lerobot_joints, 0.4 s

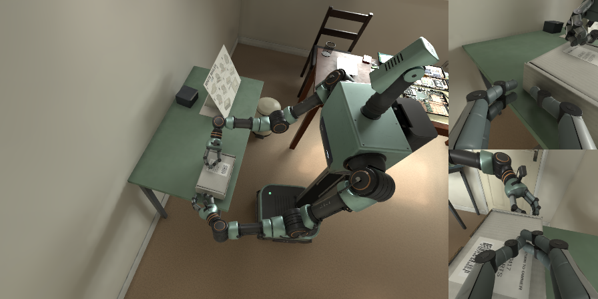R joints 34 -6 57 56 -82 -4, 615 25 910, 9 88 -47, 99 -2 15, 0, tips 0 -4 144, 12 3 146, -12 6 145. L joints 25 13 58 77 -63 6, 655 175 852, 50 -76 -42, -83 -55 0, 19, tips 0 19 146, 12 -17 146, -12 -17 147. Torso joints 740. Base. Camera 553 548 1906, 0 -54 -84, -100 -7 5
{"right_j1.pos": 34.4, "right_j2.pos": -6.2, "right_j3.pos": 57.0, "right_j4.pos": 56.5, "right_j5.pos": -82.4, "right_j6.pos": -4.5, "right_grip.pos": 0, "right_thumb_x.pos": 0.0, "right_thumb_y.pos": -4.3, "right_thumb_z.pos": 143.8, "right_index_x.pos": 11.5, "right_index_y.pos": 3.5, "right_index_z.pos": 145.9, "right_middle_x.pos": -11.5, "right_middle_y.pos": 5.9, "right_middle_z.pos": 145.2, "left_j1.pos": 24.8, "left_j2.pos": 12.8, "left_j3.pos": 58.1, "left_j4.pos": 76.8, "left_j5.pos": -63.0, "left_j6.pos": 5.6, "left_grip.pos": 15, "left_thumb_x.pos": 0.0, "left_thumb_y.pos": 19.5, "left_thumb_z.pos": 146.1, "left_index_x.pos": 11.5, "left_index_y.pos": -17.0, "left_index_z.pos": 146.2, "left_middle_x.pos": -11.5, "left_middle_y.pos": -16.9, "left_middle_z.pos": 146.6, "t1.pos": 739.8, "forward.pos": 0.0, "left.pos": 0.0, "turn_left.pos": 0.0}

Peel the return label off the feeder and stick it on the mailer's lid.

{"right_j1.pos": 28.7, "right_j2.pos": -5.5, "right_j3.pos": 65.6, "right_j4.pos": 56.7, "right_j5.pos": -84.5, "right_j6.pos": -4.5, "right_grip.pos": 28, "right_thumb_x.pos": 0.0, "right_thumb_y.pos": -28.1, "right_thumb_z.pos": 145.0, "right_index_x.pos": 11.5, "right_index_y.pos": 25.8, "right_index_z.pos": 146.9, "right_middle_x.pos": -11.5, "right_middle_y.pos": 26.3, "right_middle_z.pos": 146.5, "left_j1.pos": 24.8, "left_j2.pos": 12.8, "left_j3.pos": 58.0, "left_j4.pos": 76.9, "left_j5.pos": -63.0, "left_j6.pos": 5.5, "left_grip.pos": 15, "left_thumb_x.pos": 0.0, "left_thumb_y.pos": 18.0, "left_thumb_z.pos": 145.5, "left_index_x.pos": 11.5, "left_index_y.pos": -17.1, "left_index_z.pos": 146.1, "left_middle_x.pos": -11.5, "left_middle_y.pos": -16.6, "left_middle_z.pos": 146.8, "t1.pos": 739.8, "forward.pos": 0.0, "left.pos": 0.1, "turn_left.pos": 0.0}
